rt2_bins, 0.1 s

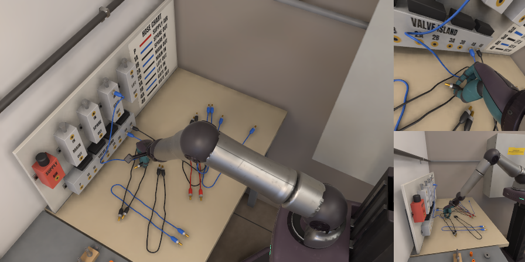R 653 -200 14, 13 11 -99, 64 -77 -1, 3, tips 13 33 124, 16 57 125, 7 45 63, -10 43 56, -22 42 51. Base. Camera 245 507 1280, 16 -57 -80, -96 -27 0

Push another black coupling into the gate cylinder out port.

0 128 128 129 128 128 128 255 128 127 128 128 129 128 128 128 129 128 128 128 128 128 128 128 128 128
